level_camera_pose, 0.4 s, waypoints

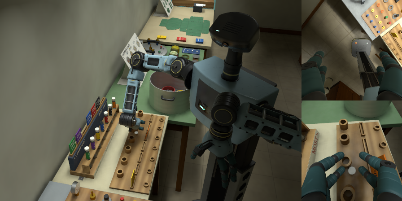R -60 1104 1267, 19 73 66, 96 0 -28, 30, tips 19 -23 131, 19 23 131, -19 23 131, -19 -23 131. L 201 664 577, 0 100 0, -59 0 81, 112, tips 19 66 131, 19 -66 131, -19 -66 131, -19 66 131. Base. Camera 1189, 1 59 81, 100 -2 0
R485776567519573566596500472030t500500500i500500500m500500500r500500500 L550666394500600500441500581112t500500500i500500500m500500500r500500500 B500500500

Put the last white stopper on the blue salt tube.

R485785567518573566596500473030
